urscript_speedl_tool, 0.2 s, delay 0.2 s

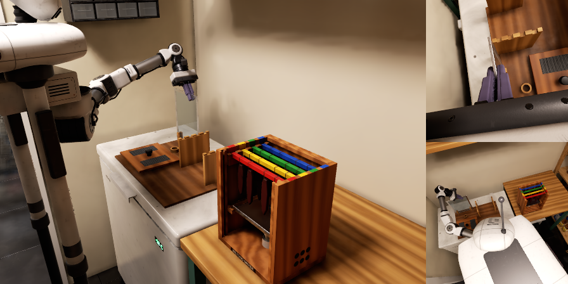R -105 387 1463, 33 81 -48, -83 0 -56, 4. Base. Camera 1504, -1 38 93, 100 3 0

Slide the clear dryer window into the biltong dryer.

speedl(in_tool([0.077, 0.003, -0.111, 0.00, 0.00, 0.00]), a=5)
rq_move(255)
set_base([0.000, 0.000, 0.00])
